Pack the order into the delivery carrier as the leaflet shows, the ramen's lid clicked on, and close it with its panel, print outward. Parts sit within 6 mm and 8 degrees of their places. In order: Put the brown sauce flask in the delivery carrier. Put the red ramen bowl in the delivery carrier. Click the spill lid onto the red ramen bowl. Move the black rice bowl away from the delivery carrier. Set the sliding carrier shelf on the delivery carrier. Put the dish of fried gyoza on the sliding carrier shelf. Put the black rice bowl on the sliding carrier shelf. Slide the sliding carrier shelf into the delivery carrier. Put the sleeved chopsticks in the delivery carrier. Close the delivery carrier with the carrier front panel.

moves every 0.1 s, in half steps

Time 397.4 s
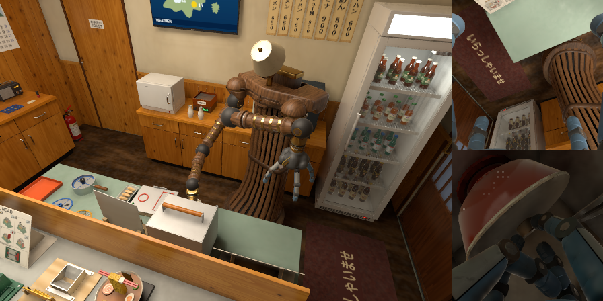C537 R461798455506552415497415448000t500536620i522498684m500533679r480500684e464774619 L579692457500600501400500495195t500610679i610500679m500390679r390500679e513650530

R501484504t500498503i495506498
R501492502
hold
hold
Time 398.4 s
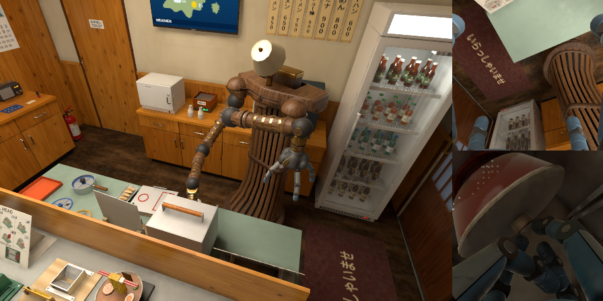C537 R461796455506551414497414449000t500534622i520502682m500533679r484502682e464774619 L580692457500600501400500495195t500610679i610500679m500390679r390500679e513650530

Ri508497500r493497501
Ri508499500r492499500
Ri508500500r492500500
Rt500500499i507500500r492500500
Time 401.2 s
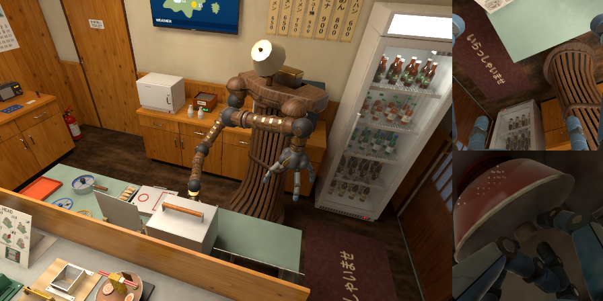C537 R462800453503557418502418443000t500534622i529500681m500533679r471500681e463770614 L580692457500600501400500495195t500610679i610500679m500390679r390500679e513650530

Ri493500500r507500500
Ri492500500r508500500
Ri492500500r508500500
Ri492500500r508500500
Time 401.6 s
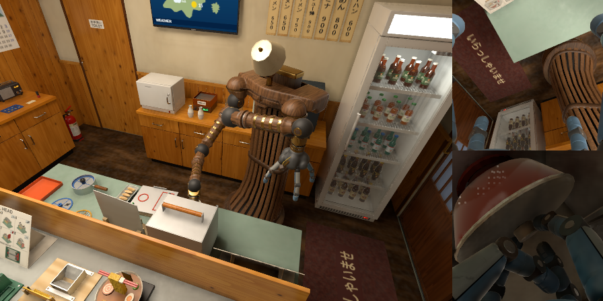C537 R462800453503557418502418443000t500534622i524500683m500533679r476500683e463770615 L580692457500600501400500495195t500610679i610500679m500390679r390500679e513650530

hold
Ri492500499r508500499
Ri490500498r510500498
R502498499i490500497
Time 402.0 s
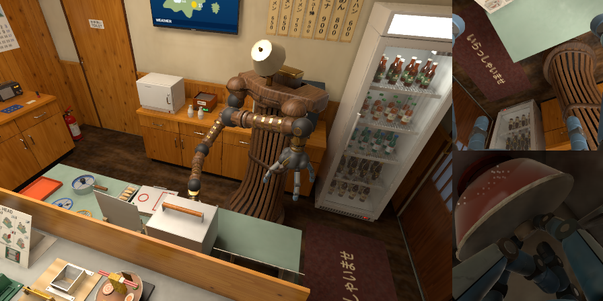C537 R462799453503557418502418443000t500534622i524500685m500533679r477500685e463770615 L580692457500600501400500495195t500610679i610500679m500390679r390500679e512650530

R502496499
R502494499
hold
R503494500
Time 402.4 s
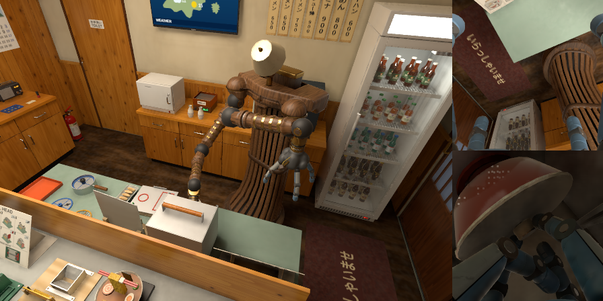C537 R462799453503557418502418443000t500534622i523499685m500533679r477499686e463770615 L580692457500600501400500495195t500610679i610500679m500390679r390500679e512651530

hold
hold
R500494500
R500490500
hold
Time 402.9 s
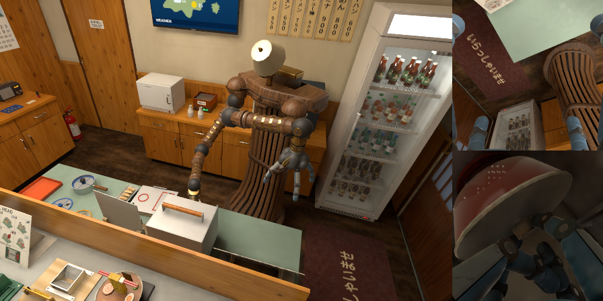C537 R462798453503558418502418442000t500534622i524498685m500533679r477497686e463770614 L580692457500600501400500495195t500610679i610500679m500390679r390500679e513650530

R503488500
hold
R501490502
hold
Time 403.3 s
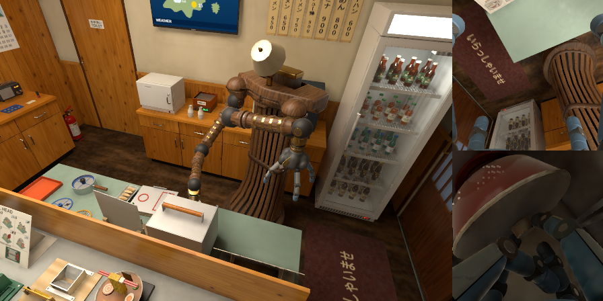C537 R462798453503558418502418442000t500534622i523497685m500533679r476496686e463770614 L580692457500600501400500495195t500610679i610500679m500390679r390500679e513650530

hold
R500498503
R501502504
R501504504
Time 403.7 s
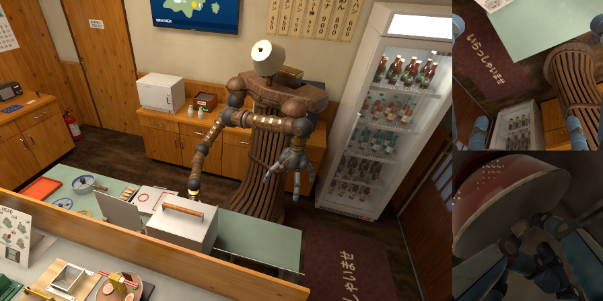C537 R462798453503557418502418443000t500534622i523497685m500533679r476497686e463770615 L580692457500600501400500495195t500610679i610500679m500390679r390500679e513650530

R501506504
hold
hold
R501502502
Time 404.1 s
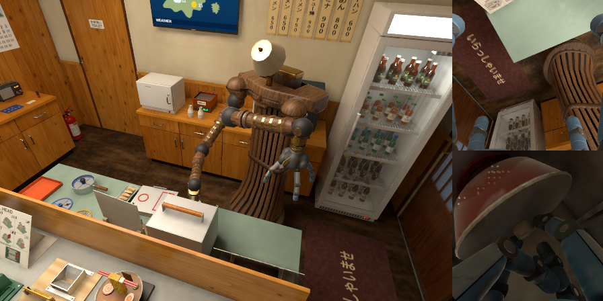C537 R462799453503557418502418443000t500534622i523500685m500533679r476500686e463770615 L580692457500600501400500495195t500610679i610500679m500390679r390500679e513650530

hold
Ri507500501r493500501
hold
Rt500500499i508500500r492500500
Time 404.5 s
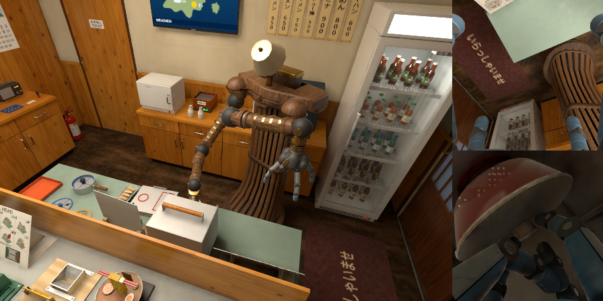C537 R462799453503557418502418443000t500534622i528500686m500533679r471500686e463770615 L580692457500600501400500495195t500610679i610500679m500390679r390500679e513650530

Ri508500500r492500500
Ri508500500r492500500
Rt500500501i508500500r492500500
Ri507500499r492500499
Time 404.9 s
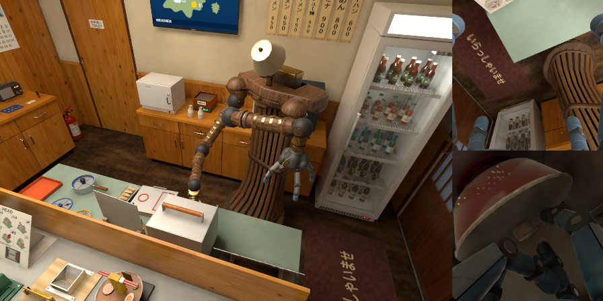C537 R462799453503557418502418443000t500534622i537500685m500533679r462500686e463770615 L580692457500600501400500495195t500610679i610500679m500390679r390500679e513650530

Ri507500499r493500499
Ri507500499r493500499
Ri507500499r493500499
Ri507500499r493500499
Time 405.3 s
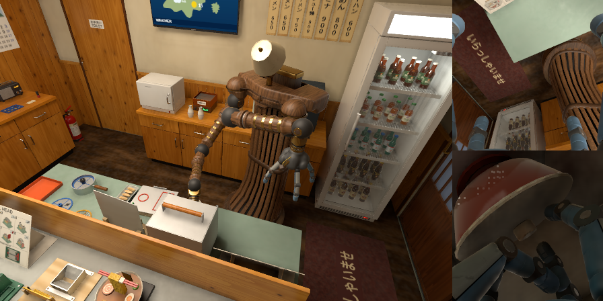C537 R462799453503557418502418443000t500534622i545500684m500533679r454500684e463770615 L580692457500600501400500495195t500610679i610500679m500390679r390500679e513650530

Ri503500498r496500498
Ri500500498r500500498
Ri497500497r502500497
Ri496500497r504500497
Rr504500497
Rr503500498
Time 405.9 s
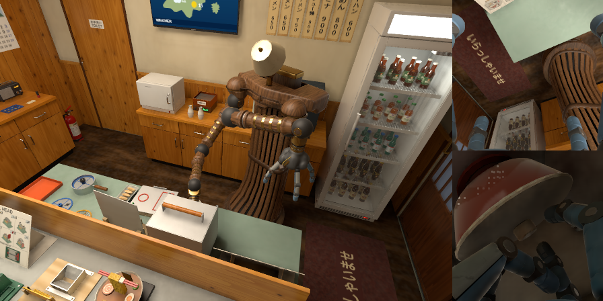C537 R462799453503557418502418443000t500534622i543500679m500533679r457500679e463770615 L580692457500600501400500495195t500610679i610500679m500390679r390500679e513650530

Ri499500499
hold
R501494510500502500500
R500490518
R499486533500502500500
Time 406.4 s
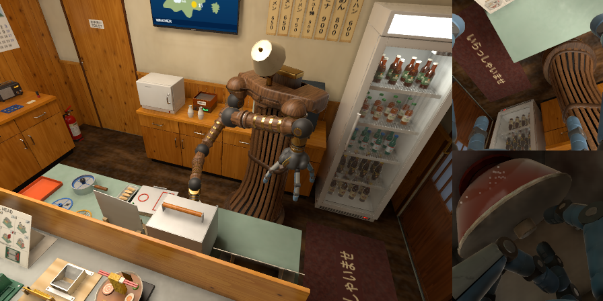C537 R462798455502557418501418443000t500534622i542500679m500533679r458500679e463771616 L580692457500600501400500495195t500610679i610500679m500390679r390500679e513650530

R500482545500504500500
R502478557500504500500
R503478564500504500500
R505480575500506500500e513534555
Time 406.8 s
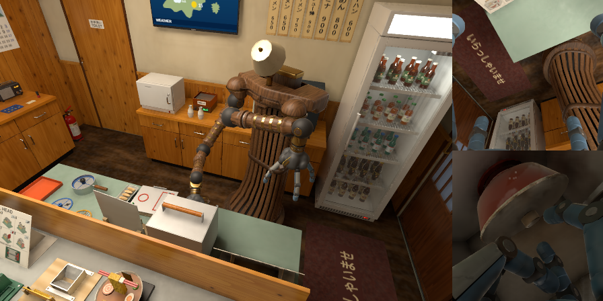C537 R462794466499557418500418443000t500534622i542500679m500533679r458500679e465778626 L580692457500600501400500495195t500610679i610500679m500390679r390500679e513650530

R510482587500508500500e523540562
R511484591500508500500
R511484591500506500500
R512486590500506500500
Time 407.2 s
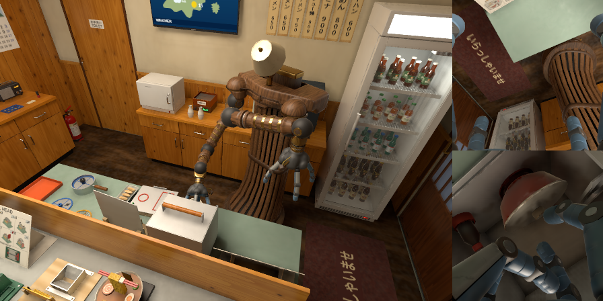C537 R464790485495557418497418444000t500534622i542500679m500533679r458500679e473788641 L580692457500600501400500495195t500610679i610500679m500390679r390500679e513650530

R511486586503508500500
R508490567503506500500
R507492544502504499500
R504498523
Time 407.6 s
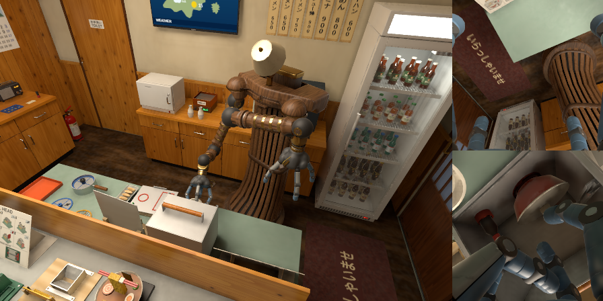C537 R465788500491557418494418444000t500534622i542500679m500533679r458500679e485795650 L580692457500600501400500494195t500610679i610500679m500390679r390500679e513651530

hold
hold
R501498502
Ri511500500r490500500
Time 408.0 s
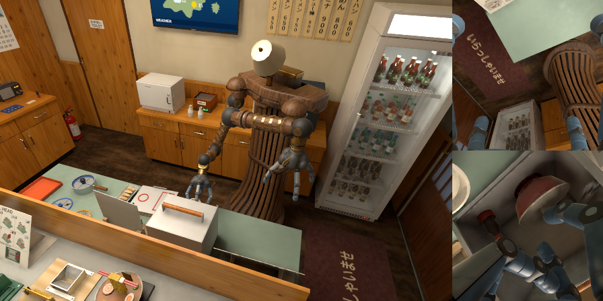C537 R465788501491557419494418443000t500534622i542500679m500533679r458500679e485795650 L580692457500600501400500495195t500610679i610500679m500390679r390500679e513651530

Ri513500501r487500501
Ri514500501r487500501
Ri514500501r486500501
Ri514500500r487500500
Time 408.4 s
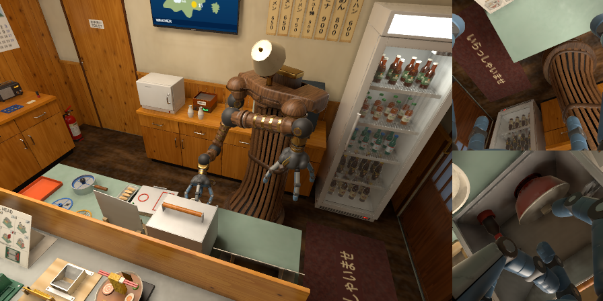C537 R465788501491557419494418443000t500534622i558500680m500533679r442500680e485795650 L580692457500600501400500495195t500610679i610500679m500390679r390500679e513651530

Ri513500500r487500500
Ri512500499r488500499
Rr491500499
hold
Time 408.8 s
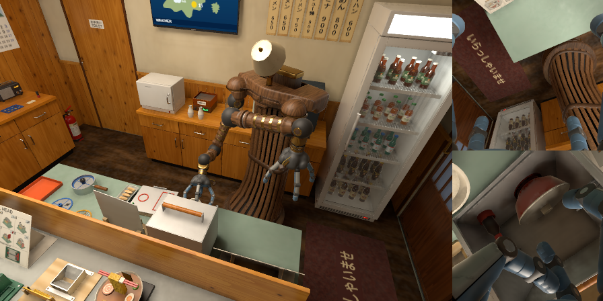C537 R465788501491557419494418443000t500534622i573500679m500533679r427500679e485795650 L580692457500600501400500495195t500610679i610500679m500390679r390500679e513651530

hold
hold
R493506517501494502500
R485514532507488502500
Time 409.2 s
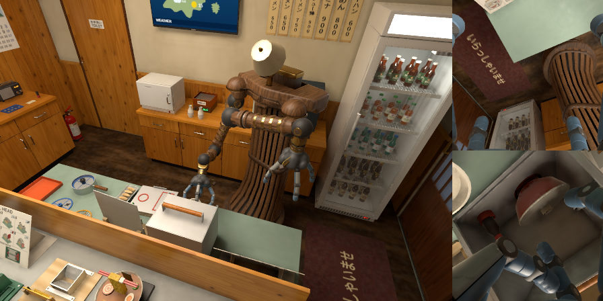C537 R465789502492558419495418442000t500534622i574500679m500533679r425500679e486795651 L580692457500600501400500495195t500610679i610500679m500390679r390500679e513651530

R474520552513480502500e474494525
R469520567515472502500e462488533
R467520572517468501500e454482532
R469522567517466501500e444478528
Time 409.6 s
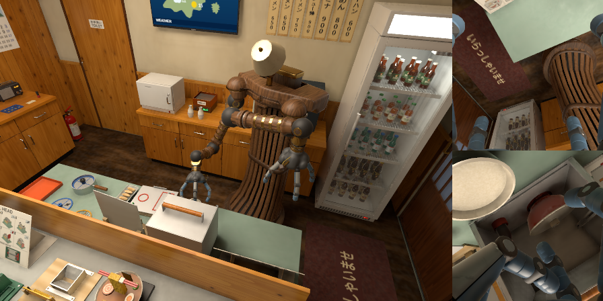C537 R459794515505566425508425435000t500534622i575500679m500533679r425500679e481794658 L580692457500600501400500495195t500610679i610500679m500390679r390500679e513650530

R469528562517466501500
R474530555516468500500
R480526541513474499500
R487520527510482499500
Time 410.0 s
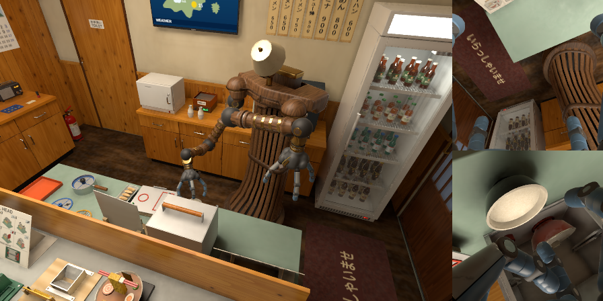C537 R454800526520573435524431431000t500534622i575500679m500533679r425500679e472790662 L579692457500600501400500495195t500610679i610500679m500390679r390500679e513651530

R495510512
R500502506502496499500
hold
hold
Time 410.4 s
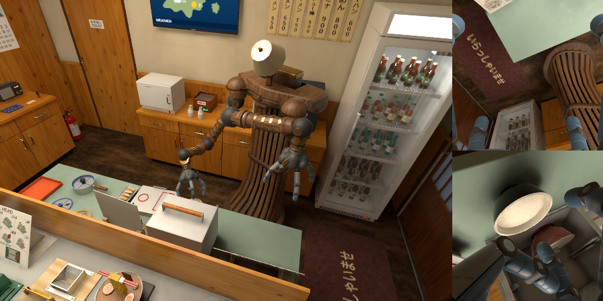C537 R453802528524574437527433431000t500534622i575500679m500533679r425500679e470789663 L580692457500600501400500495195t500610679i610500679m500390679r390500679e513651530

R505510493501500502500
R507524486
R510540481
R511550479502502499500
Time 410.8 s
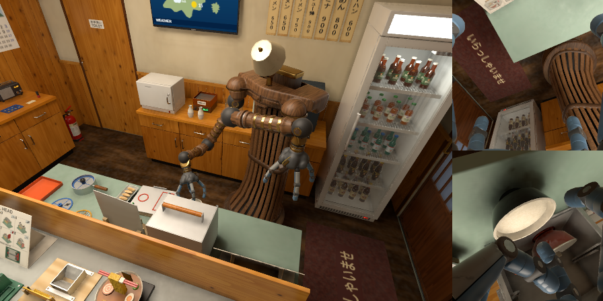C537 R454807525524574438527433431000t500534622i575500679m500533679r425500679e471790661 L579692457500600501400500495195t500610679i610500679m500390679r390500679e513651530

R511544479
R508532485
R505520493
R503510497
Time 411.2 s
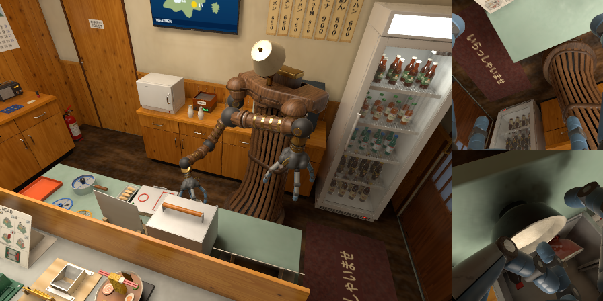C537 R455815522524575438526434430000t500534622i575500679m500533679r425500679e473791660 L580692457500600501400500495195t500610679i610500679m500390679r390500679e513651530

hold
R501500502
hold
hold
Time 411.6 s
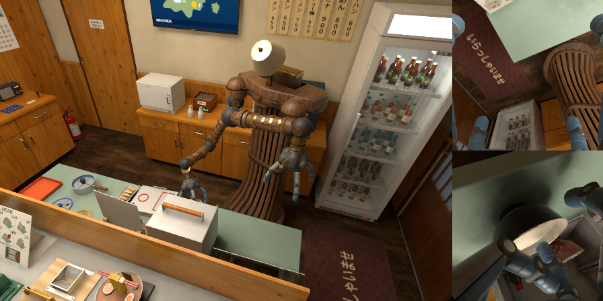C537 R456816521524575438526434430000t500534622i575500679m500533679r425500679e474791659 L580692457500600501400500495195t500610679i610500679m500390679r390500679e513651530

Ri486500500r513500500
Ri487500501r513500501
Ri488500501r513500501
Ri488500500r512500500
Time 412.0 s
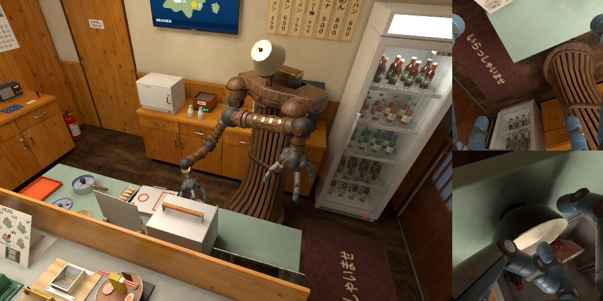C537 R456816521524575438526434430000t500534622i562500680m500533679r437500680e474791659 L580692457500600501400500495195t500610679i610500679m500390679r390500679e513651530

Ri488500500r513500500
Ri488500500r513500499
Ri487500499r514500498
hold
hold
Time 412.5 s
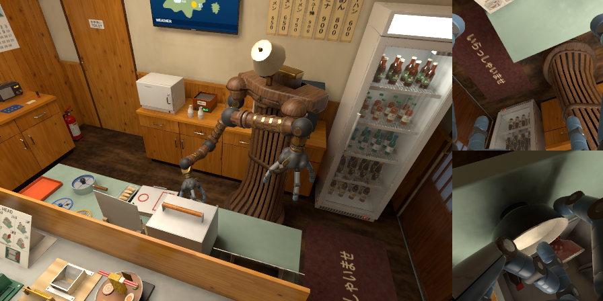C537 R455815521524575438526434430000t500534622i559500681m500533679r440500681e474791660 L580692457500600501400500495195t500610679i610500679m500390679r390500679e513651530

hold
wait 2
R502500499
hold
hold
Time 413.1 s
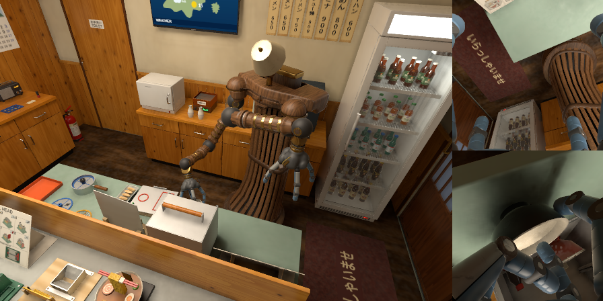C537 R455816521524575438526434430000t500534622i559500681m500533679r441500681e474791659 L580692457500600501400500495195t500610679i610500679m500390679r390500679e513651530

hold
R503494500
R503484500e484492500
R501462502
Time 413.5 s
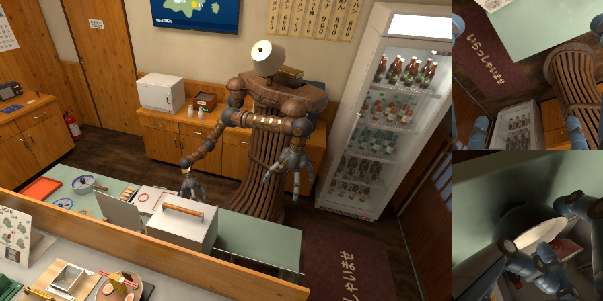C537 R456814521524575438526434430000t500534622i559499681m500533679r441499681e473791659 L579692457500600501400500495195t500610679i610500679m500390679r390500679e513651530

R500440503
R501442502
R504458502
R501478502
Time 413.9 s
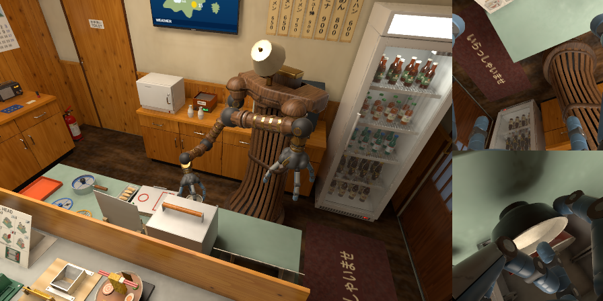C537 R456803521523575438526434430000t500534622i559499681m500533679r441499681e468788658 L580692457500600501400500495195t500610679i610500679m500390679r390500679e513651530

hold
hold
hold
R517496495498496501500
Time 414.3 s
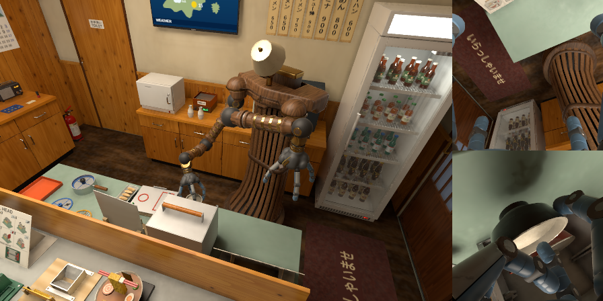C537 R456803521524575438526434430000t500534622i559499681m500533679r441499681e467788658 L579692457500600501400500495195t500610679i610500679m500390679r390500679e513651530

R536496484500492500500
R562496470500490500500
R579494460500486500500e488488465
R592494454499484498500e487486458
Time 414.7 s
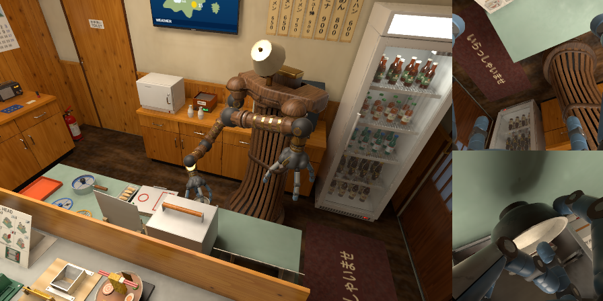C537 R470803513529575441533434433000t500534622i559499681m500533679r441499681e466786653 L580692457500600501400500495195t500610679i610500679m500390679r390500679e512651530

R594494452499484498500e489486454
R596496455499484498500e495488451
R596496458499484498500e498488452
R595496459499486498500e501488449
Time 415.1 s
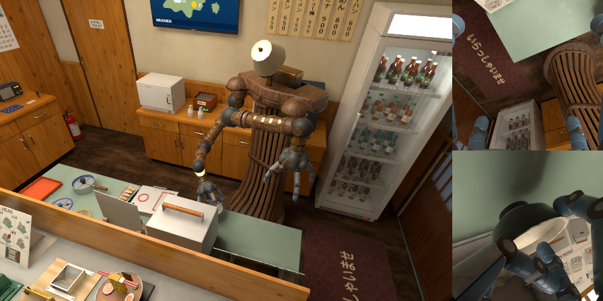C537 R492802503537575445540433437000t500534622i559499681m500533679r441499681e465784643 L580692457500600501400500495195t500610679i610500679m500390679r390500679e512651530

R595496459499486498500e502486448
R598498460497486500500e505486445
R598498460497488500500e507486444
R597500462499488498500e511484443
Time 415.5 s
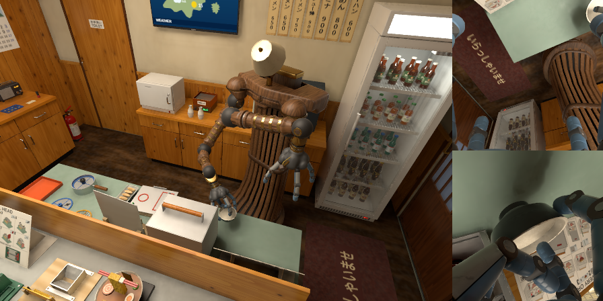C537 R513803494543575449546433441000t500534622i559499681m500533679r441499681e466780630 L580692457500600501400500495195t500610679i610500679m500390679r390500679e512651530

R595498462499490498500e514484443
R587506466499492498500
R574518472497492500500
R545530485
